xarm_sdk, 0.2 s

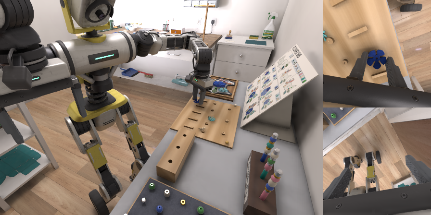R 352 -247 238, 0 0 -100, 0 -100 0, 110. L 323 327 43, 0 0 -100, -97 26 0, 37. Base. Camera 705 -268 457, -61 57 -56, 68 73 0
right.set_servo_cartesian([352.0, -246.9, 237.7, 180.0, -0.1, -0.1])
right.set_gripper_position(850)
left.set_servo_cartesian([323.1, 327.5, 42.7, 179.9, -0.2, -105.0])
left.set_gripper_position(286)
base.move(0.0, 0.0, 0.0)

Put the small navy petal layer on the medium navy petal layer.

left.set_servo_cartesian([323.1, 327.3, 54.1, 179.9, -0.2, -105.0])
left.set_gripper_position(265)
